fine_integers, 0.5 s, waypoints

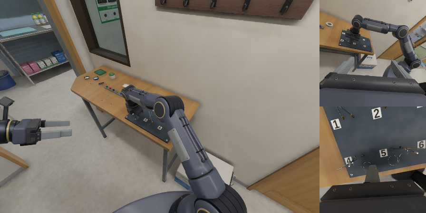R 644 -20 898, 5 -7 -100, -83 -55 0, 0. L 405 230 1181, 20 -87 -45, -80 -41 44, 110. Camera 53 -20 1557, 69 -19 -70, -26 -97 0
64439,-2049,89806,27304,-14667,1159,0,40514,23044,118116,19510,-8631,7872,11000

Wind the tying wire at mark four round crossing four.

61003,-2222,94199,25847,-13359,5307,0,40456,23068,118119,19514,-8642,7885,11000
